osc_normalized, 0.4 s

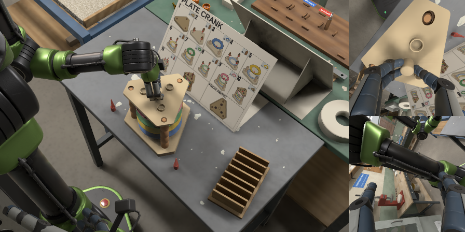R 122 -346 1420, -52 79 -32, 55 2 -84, 126, tips 0 -75 146, 12 74 147, -12 74 147. L 432 96 1049, 15 -11 -98, 40 92 -4, 16, tips 0 20 144, 12 -14 146, -12 -14 146. Base. Camera 228 -602 2019, 19 51 -84, 94 -35 0

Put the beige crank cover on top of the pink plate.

[0.000, 0.000, 0.000, 0.000, 0.000, 0.000, -1.00, 0.000, 0.000, 0.000, 0.000, 0.000, 0.000, 0.000, 0.000, 0.000, -0.008, -0.003, -0.022, 0.003, -0.021, 0.001, 0.98, 0.000, 0.000, 0.000, 0.000, 0.000, 0.000, 0.000, 0.000, 0.000, 0.000, 0.000, 0.000]
